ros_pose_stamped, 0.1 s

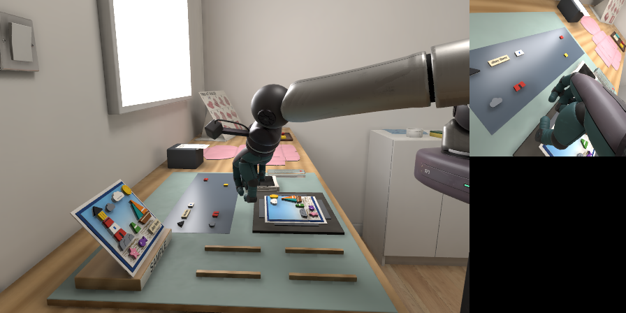R 569 -65 875, 0 2 -100, 12 -99 -2, 15, tips 18 25 106, 17 68 108, 7 43 74, -10 40 66, -21 39 60. Base. Camera 703 597 1123, -16 -96 -22, -99 17 -2
pose: {position: {x: 0.5691, y: -0.0654, z: 0.8753}, orientation: {x: -0.998, y: -0.062, z: -0.002, w: 0.009}}
gripper: {position: 0.0154}
thumb: {thumb_x: 0.0175, thumb_y: 0.0254, thumb_z: 0.1062}
index: {index_x: 0.0171, index_y: 0.0683, index_z: 0.1075}
middle: {middle_x: 0.0067, middle_y: 0.0433, middle_z: 0.0736}
ring: {ring_x: -0.0097, ring_y: 0.0402, ring_z: 0.0658}
little: {little_x: -0.0209, little_y: 0.0391, little_z: 0.0598}
base: {forward: 0.0000, left: 0.0000, turn_left: 0.000}

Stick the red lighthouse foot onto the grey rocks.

pose: {position: {x: 0.5955, y: -0.0715, z: 0.8716}, orientation: {x: -0.999, y: 0.047, z: -0.002, w: -0.002}}
thumb: {thumb_x: 0.0174, thumb_y: 0.0250, thumb_z: 0.1058}
index: {index_x: 0.0169, index_y: 0.0682, index_z: 0.1075}
middle: {middle_x: 0.0067, middle_y: 0.0433, middle_z: 0.0737}
ring: {ring_x: -0.0097, ring_y: 0.0402, ring_z: 0.0653}
little: {little_x: -0.0207, little_y: 0.0392, little_z: 0.0599}
base: {forward: -0.0002, left: -0.0002, turn_left: 0.000}
